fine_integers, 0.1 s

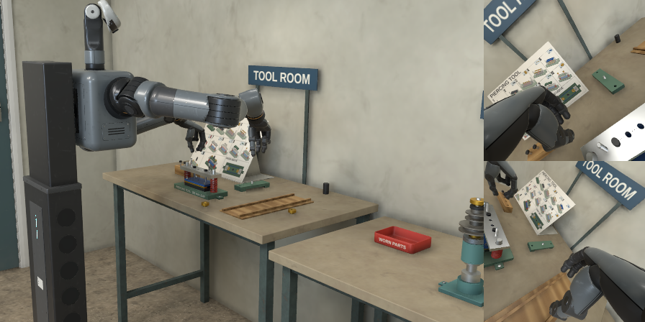R 574 -210 1014, 1 0 -100, 88 47 1, 58, tips 16 9 124, 27 84 125, 6 84 125, -13 40 67. L 577 184 962, 5 2 -100, -100 -1 -5, 19, tips 17 -29 123, 25 -64 124, 6 -64 125, -13 -40 66. Base. Camera -764 -1735 1393, 63 75 -20, 77 -64 1
57390,-21017,101450,16135,26883,70,5830,1647,930,12386,2694,8403,12484,560,8415,12506,-1311,4026,6667,57678,18370,96244,-21978,21803,-376,1884,1661,-2872,12348,2507,-6403,12413,560,-6410,12458,-1308,-3984,6618,0,0,0

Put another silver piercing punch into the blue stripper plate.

57377,-21031,101472,16137,26881,58,5871,1640,942,12387,2738,8413,12485,560,8522,12508,-1330,4025,6678,59519,23561,96245,-21963,21818,-344,1897,1671,-2866,12345,2507,-6423,12417,560,-6418,12456,-1323,-3991,6591,7,-1,-3
